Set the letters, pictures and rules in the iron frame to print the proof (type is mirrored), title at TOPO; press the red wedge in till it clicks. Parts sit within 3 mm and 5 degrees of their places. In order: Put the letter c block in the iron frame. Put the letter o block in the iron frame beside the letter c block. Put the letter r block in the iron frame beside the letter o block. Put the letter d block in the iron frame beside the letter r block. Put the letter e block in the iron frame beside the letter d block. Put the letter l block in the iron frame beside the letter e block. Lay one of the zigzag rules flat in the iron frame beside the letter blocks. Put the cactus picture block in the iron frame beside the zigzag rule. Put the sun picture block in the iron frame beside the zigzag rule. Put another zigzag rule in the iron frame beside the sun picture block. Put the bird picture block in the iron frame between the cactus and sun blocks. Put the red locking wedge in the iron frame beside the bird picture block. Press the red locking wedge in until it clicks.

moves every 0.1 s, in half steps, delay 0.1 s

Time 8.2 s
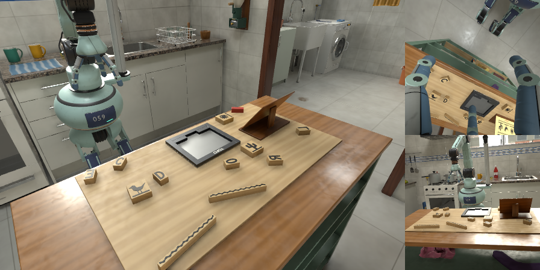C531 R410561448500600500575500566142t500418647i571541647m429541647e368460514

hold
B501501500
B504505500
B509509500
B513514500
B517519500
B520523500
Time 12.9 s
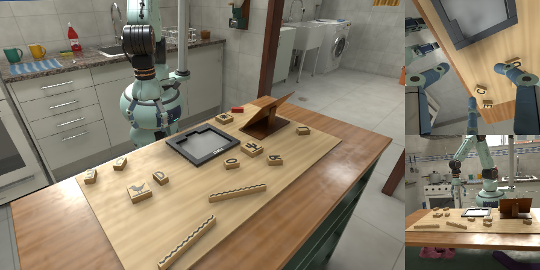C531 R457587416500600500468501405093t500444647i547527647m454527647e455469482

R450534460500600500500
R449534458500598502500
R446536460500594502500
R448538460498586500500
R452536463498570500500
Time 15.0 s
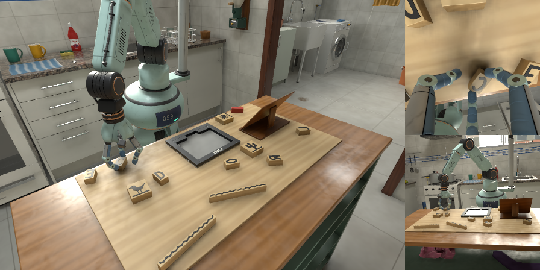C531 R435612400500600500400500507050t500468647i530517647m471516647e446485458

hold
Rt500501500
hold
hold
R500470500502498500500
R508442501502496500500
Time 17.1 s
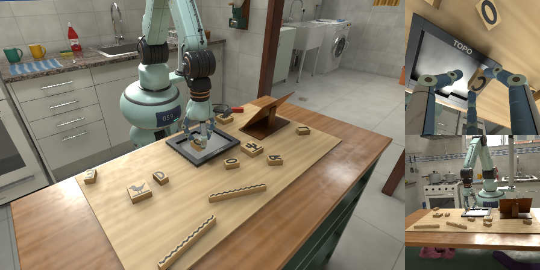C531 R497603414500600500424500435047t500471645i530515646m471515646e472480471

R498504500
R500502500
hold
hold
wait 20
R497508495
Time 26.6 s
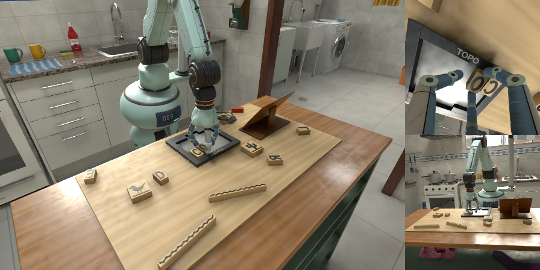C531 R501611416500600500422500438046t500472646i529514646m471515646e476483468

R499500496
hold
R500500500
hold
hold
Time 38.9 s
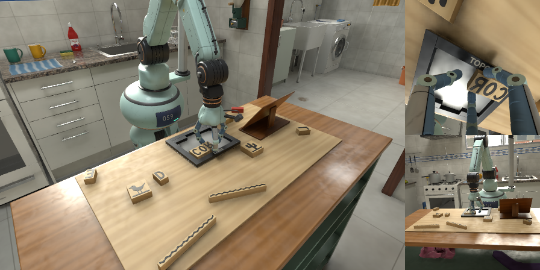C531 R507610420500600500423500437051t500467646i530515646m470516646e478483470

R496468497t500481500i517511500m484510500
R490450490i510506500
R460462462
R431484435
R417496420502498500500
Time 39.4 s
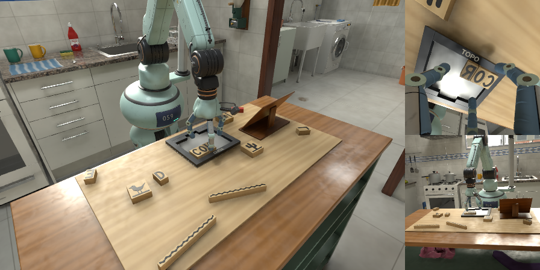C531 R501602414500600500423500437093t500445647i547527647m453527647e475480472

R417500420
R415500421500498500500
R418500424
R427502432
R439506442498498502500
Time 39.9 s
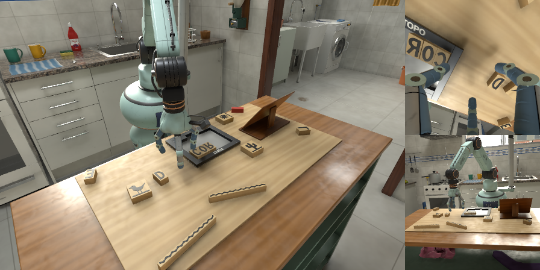C531 R478602393500600501424501436094t500445647i548527647m452527647e465486461

R457510460
R474512475
R488510488
hold
hold
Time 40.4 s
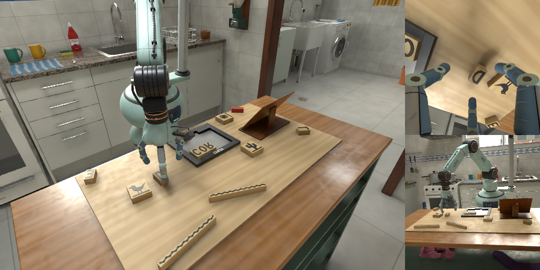C531 R470604384500600500424500435094t500445647i548527647m452527647e461491454

hold
hold
R502514502t500506500i495497500m505497500
R501526504500498500500t500512500i490494500m510494500
R501530504m510494500
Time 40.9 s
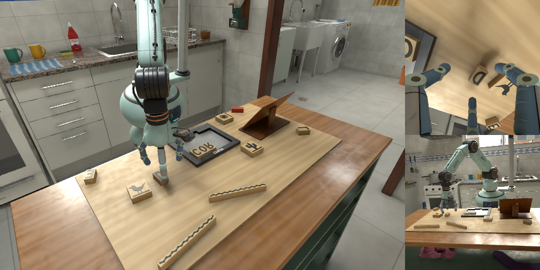C531 R470606385500600500424500435089t500448647i546526647m454526647e461491454

R500528502t500511500i490494500m510494500
R500520500t500512500i489494500m511494500
R500512500t500512500i489494500m511494500
Rt500502499i497499499m502499499
R500502500t500505499i493496498m507496498
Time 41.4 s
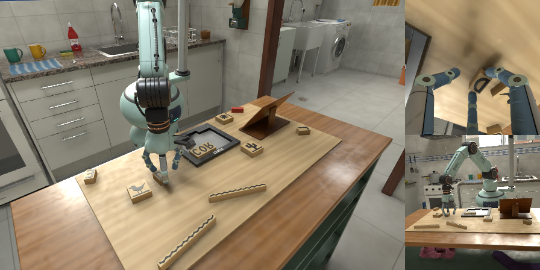C531 R470612385500600500425500434053t500466647i530517647m470517647e462494452

Rt500502499i497498499m503499499
Rt500507499i493496499m507496499
hold
hold
Rt500501500
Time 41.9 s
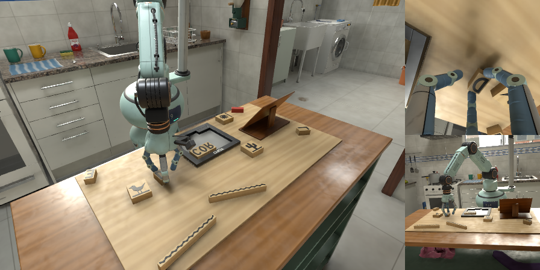C531 R470612385500600500425500434046t500472645i529515646m471515646e462494452

hold
R500496500
R500472500
R505448505
R528442527
R554452552
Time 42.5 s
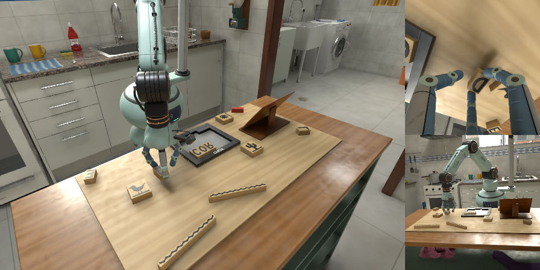C531 R470606386500600500425500434046t500472645i529515647m471514646e462491454

R573472568
R582490576
R583500578502502498500
R583500578
R581500578
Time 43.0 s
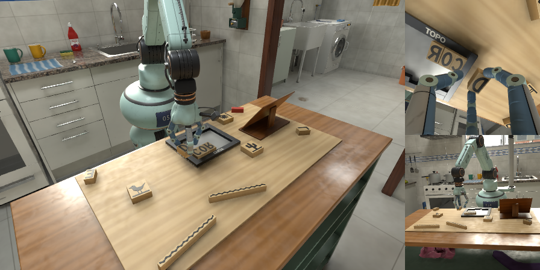C531 R489600404500600500424500435046t500472645i529515647m471514646e469481467

R581500578500502500500
R573502568
R559506555
R540512538
R525518521
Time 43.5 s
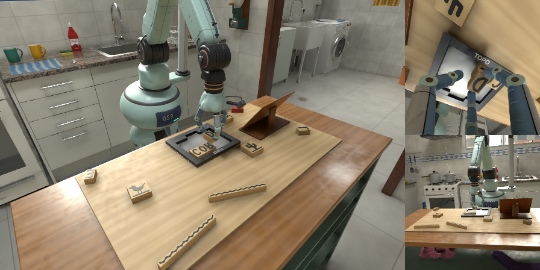C531 R510600423499600500424499436046t500472645i529515647m471514646e477478477

R510516510
R502512502
hold
R500504498
hold
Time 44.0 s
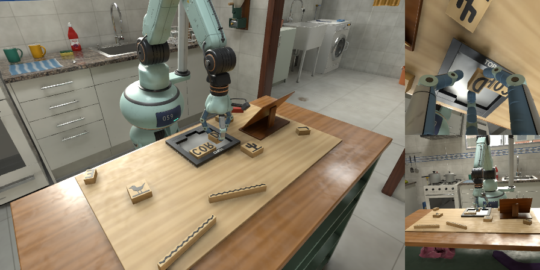C531 R513604426500600500424500436046t500472645i529515647m471514646e479479476

R500500500
hold
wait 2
R500508500500502500500
R498514500
R498520500500502500500
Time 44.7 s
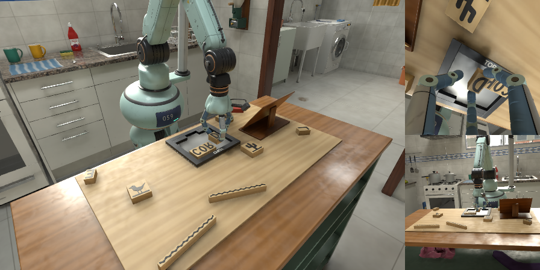C531 R513605426500600500423500436046t500472645i529515647m471514646e479479476

R500524500
R500524498
R499518496
R499510494
R497504491
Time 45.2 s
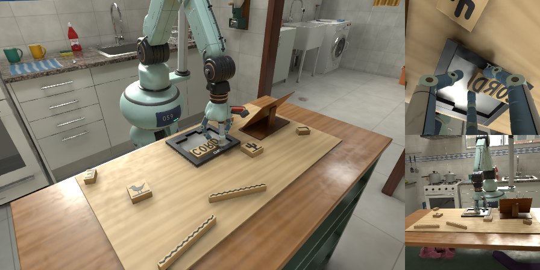C531 R512610426500600500423500437046t500472645i529515647m471514646e481482473

hold
hold
R500500500
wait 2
Rt500498500i496500499m504500499
R500498500t500488501i505505500m495506500
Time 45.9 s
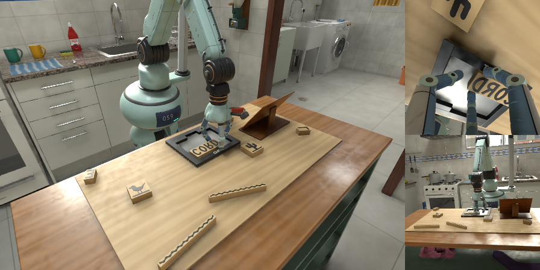C531 R512611425500600500423500437046t500472645i529514647m471514646e481483472

R500496500t500477501i515511500m485511500
R498490500t500476501i518513500m482512500
R496470497m485509500
R487452496500494500500m492505500
R453460481500472500500
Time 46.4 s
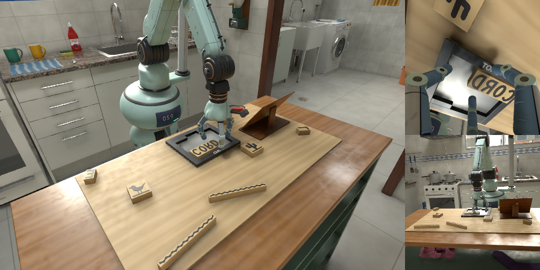C531 R512608424500600500423500437088t500447647i544526647m455526647e480481474

R415482466500450500500
R396496459500436500500
R394500458500428500500
R394500458500420502500
R394500458500414502500
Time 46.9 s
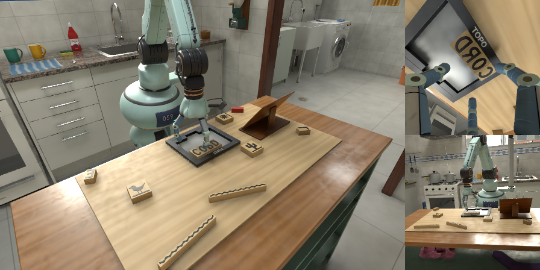C531 R490602416501600500460501409094t500445647i547528647m452527647e469477473

R396500459500412502500
R394500458500408502500
R394500458500404502500
R392500458500402502500
R396500459500406502500
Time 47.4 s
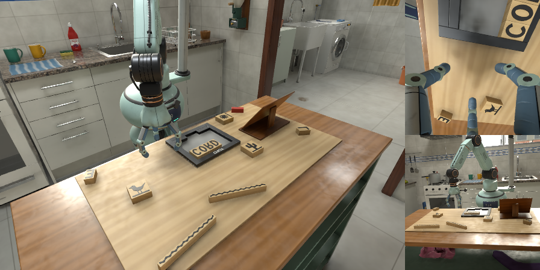C531 R461602404501600501542500409094t500445647i547528647m452527647e457479466

R396500459500408502500
R394502458498410502500
R395502461498416502500
R393500460500420502500
R397500461500428502500
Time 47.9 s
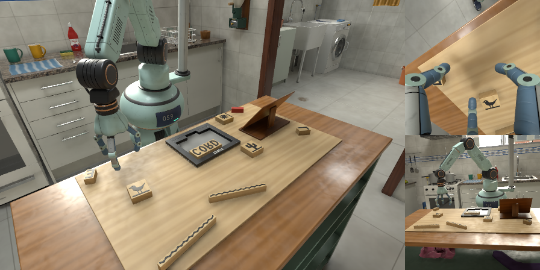C531 R432602393501600500596499472094t500445647i547528647m452527647e444484459

R411502465500442502500
R426504470500458502500
R447508478498474502500
R468512486498488502500
R485510493
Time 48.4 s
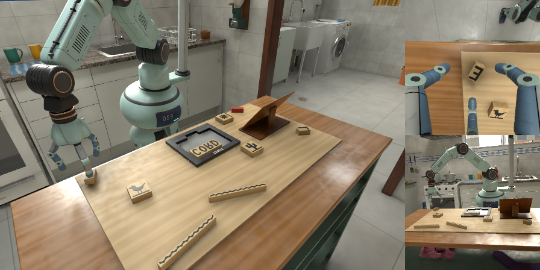C531 R410603384500600500598500521094t500445647i547528647m452527647e433492452

R496506499
hold
hold
hold
R504512503500498500500t500512500i490494500m510494500
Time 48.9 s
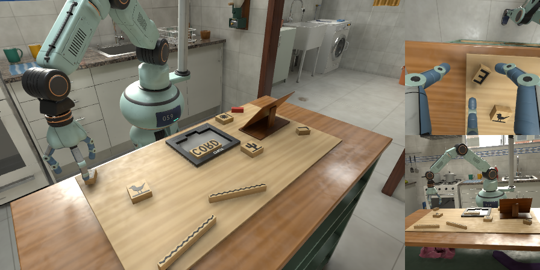C531 R408604383500600500598500522094t500445647i547528647m452527647e432494451

R507524505
R508530503t500512500i490494500m510494500
R504528501t500512500i490494500m510494500
R500522500t500512500i490494500m511494500
R500514502t500511500i490494500m511494500
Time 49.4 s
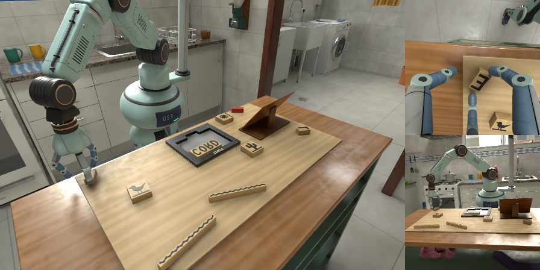C531 R409611384500600500597500523064t500461647i535520647m464520647e432496450

Rt500506500i496497500m505497500
R500500500i499499500
Rt500503499i496498499m505498499
Rt500503498i494497498m506497498
Rt500505499i492496498m508496498
Rt500503499
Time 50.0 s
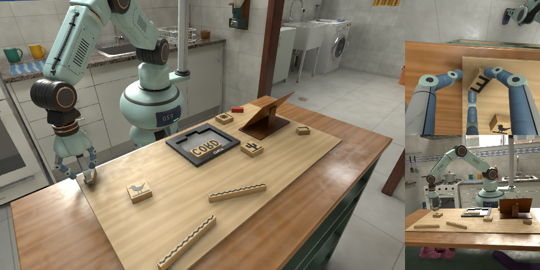C531 R409612384500600500597500523048t500471646i530516647m471516647e432497449

hold
Rt500496501i496501500m503501500
hold
Ri495501500m504502500
Rm505501500
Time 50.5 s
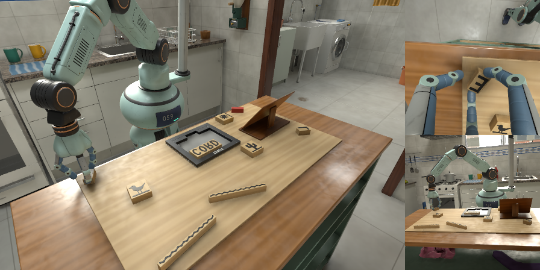C531 R409612384500600500597500523047t500471646i529515647m471515647e432496449

Ri494500499m506501499
Ri493500499
Rm507500498
Ri492499499m508499498
hold
Ri491499498m509499498
Ri490499498
Rm510498498
Ri489499497
Rm511498497
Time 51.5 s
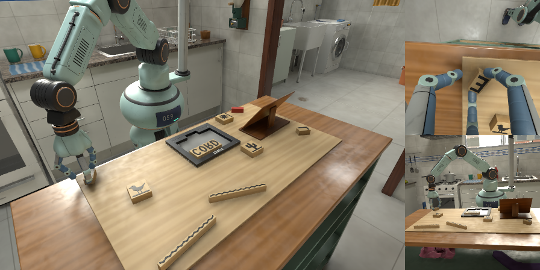C531 R409612384500600500597500523047t500470646i528516647m471516647e432496449

hold
Ri488499497m512498497
Ri488498497
Rm513497496
Ri487498496
Ri486498496
Rm514497496
Ri486498496
Ri485498496m515498496
hold
R500500500500500498500m516498495
Ri484498495
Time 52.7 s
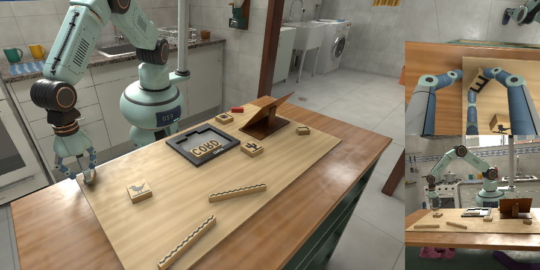C531 R409612384500600500597500523047t500470646i528515647m471515647e432496449

Rm517497495
Ri483498495
Rm518497495
R500494500
R500468500500502500500i482498494
R508444503500508500500m519498494
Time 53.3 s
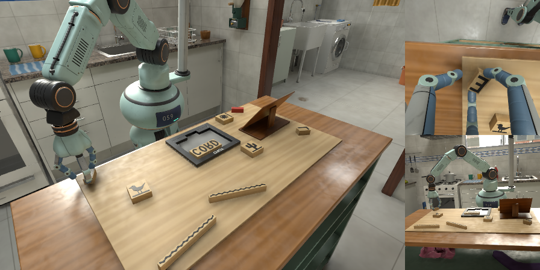C531 R409612384501600500597499523047t500470646i528515647m472515647e432496449

R542444518500528500500i481497494
R579456533502550500500
R602474541502564500500m520497494
R611492547500572500500i480497494
R613500547500578498500m521497493
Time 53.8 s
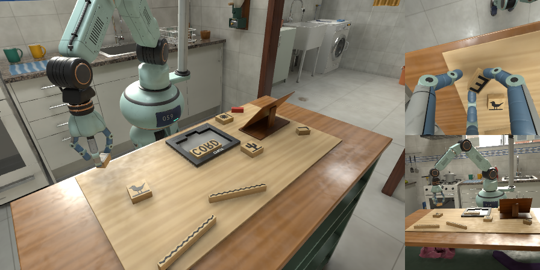C531 R424600390500600500599500489047t500470646i528515647m472515647e441485458

R611500547500582498500i480497493
R611500547500588498500i479497493
R613500547500592498500m522497493
R613500547500594498500
R613500547500594498500i478497493m523497493
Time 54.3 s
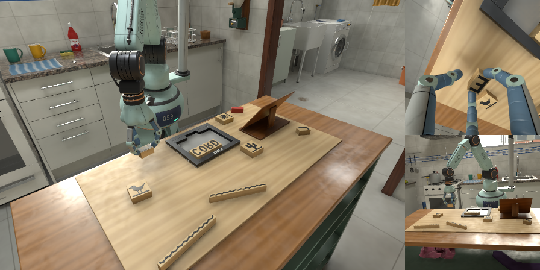C531 R454599404500600499562500421046t500470646i528515647m472515647e455478468

R613500547500592498500
R615500547501592496500i478497492m523497492
R615500547501590496500i477497492m524497492
R613500547500586498500
R611500547500578498500
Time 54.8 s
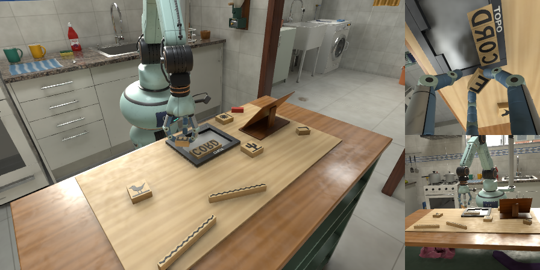C531 R486599417500600499480499402046t500470646i528515647m472515647e467475475

R610502544500570498500i476497492m525497491
R600504541500558498500
R585506536500546498500
R560512525500528498500i475497491m526497491
R536518515500514498500
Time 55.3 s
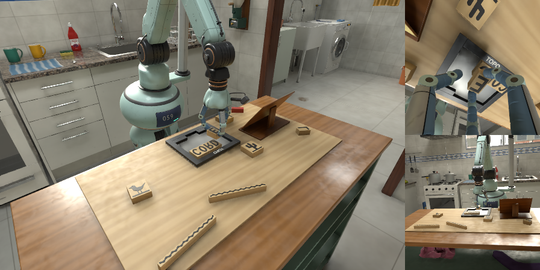C531 R514600429499600499428499431046t500470646i528515647m472515647e478477479

R515516505
R504510501500500498500m526497490
R500506500i474496491m527497490
hold
Ri473496490
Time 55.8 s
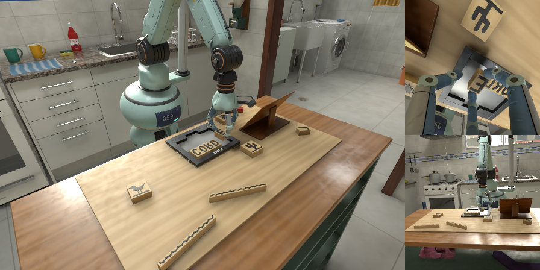C531 R518604431500600499424500435046t500470646i528515647m472515647e481479478

hold
Rm528496489
hold
Ri472496489
hold
R500502500m529496488
R498508500500502500500i471496489
R496516499502504500500
R496522499
R498524498i470496488m530496488
